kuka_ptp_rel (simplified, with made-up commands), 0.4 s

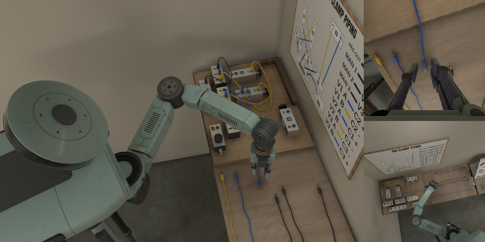R joints -43 104 88 108 74 87 -119, 683 -104 69, -4 -3 -100, 82 -58 -1, 30. Torso joints 616. Base. Camera 244 -646 1326, 19 58 -80, 88 -45 -12

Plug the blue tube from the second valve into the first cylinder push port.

PTP_REL {A1 0.28, A2 -0.59, A3 0.64, A4 -0.06, A5 0.29, A6 -0.65, A7 -0.43}
